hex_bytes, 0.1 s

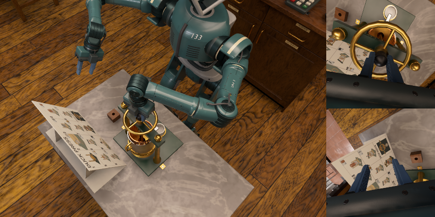R -323 909 722, -36 87 -34, 75 49 45, 50. L -58 868 473, 0 100 1, 83 1 -56, 26. Base. Camera 1178, 3 86 51, 100 -4 0

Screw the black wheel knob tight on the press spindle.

8008008008008008008A98008008008008008009EF800800800
